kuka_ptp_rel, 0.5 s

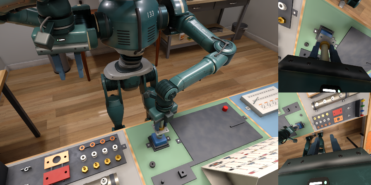R joints 139 53 -112 100 -61 106 48, 402 -286 1268, -1 -5 -100, -7 -100 5, 36. L joints 79 14 -96 91 -100 82 -89, 428 -3 934, -1 0 -100, -22 98 0, 33. Torso joints 473. Base. Camera 812 -243 1539, -69 25 -68, 34 94 0

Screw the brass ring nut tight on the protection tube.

L: PTP_REL {A1 1.16, A2 -0.05, A3 -1.60, A4 0.29, A5 0.78, A6 -1.43, A7 -31.72}
L: GRIP(22.5)
